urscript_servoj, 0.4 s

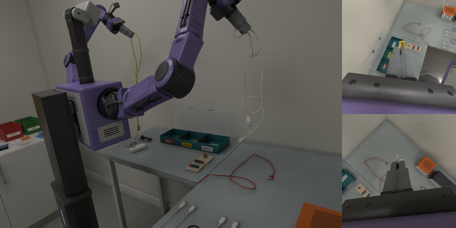R joints 169 75 67 89 4 162 -51, 389 -555 607, 47 -40 -79, -46 -87 16, 3. L joints 152 55 91 99 108 94 -35, 376 118 670, 45 -65 -62, -89 -42 -20, 2. Torso joints 762. Base. Camera -308 -1012 573, 60 76 -26, 76 -64 -12
servoj([2.9561, 1.3064, 1.1724, 1.5538, 0.0681, 2.8245, -0.8928]) # right
rq_move(246) # right
servoj([2.6588, 0.9521, 1.5817, 1.7242, 1.8790, 1.6321, -0.6149]) # left
rq_move(248) # left
set_torso([0.762])
set_base([0.000, 0.000, 0.0000])

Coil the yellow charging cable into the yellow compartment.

servoj([2.9636, 1.3069, 1.1676, 1.5547, 0.0642, 2.8293, -0.8978]) # right
rq_move(239) # right
servoj([2.6611, 0.9531, 1.5834, 1.7261, 1.8793, 1.6329, -0.6130]) # left
rq_move(255) # left
set_base([0.029, 0.000, -0.0001])
